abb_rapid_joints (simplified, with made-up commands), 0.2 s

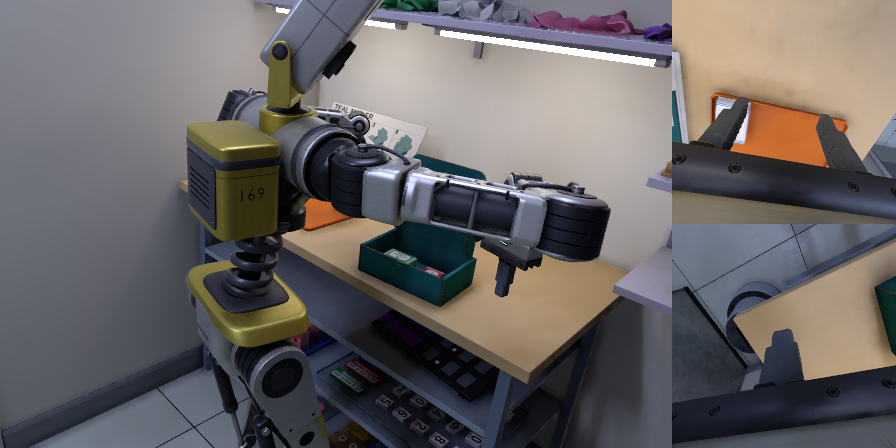R joints 94 62 -104 116 -93 80 -127, 390 -261 132, 0 0 -100, 0 100 0, 0. L joints 66 63 -72 93 -100 87 -50, 452 360 102, -1 0 -100, -98 -20 1, 75. Torso joints 452. Base. Camera -428 -861 660, 52 76 -40, 84 -54 8
T_ROB_R: MoveAbsJ [94.2,62.5,-104.0,116.1,-93.1,79.9,-126.5], v10, fine, tool0;
T_ROB_R: g_MoveTo 0.0;
T_ROB_L: MoveAbsJ [66.2,63.2,-72.3,92.9,-100.4,87.0,-49.8], v10, fine, tool0;
T_ROB_L: g_MoveTo 75.4;
Set_torso [452.1];
Set_base [0.0,0.0,0.0];

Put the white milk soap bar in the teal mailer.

T_ROB_L: MoveAbsJ [67.2,60.8,-72.0,80.0,-100.6,86.1,-61.3], v300, fine, tool0;
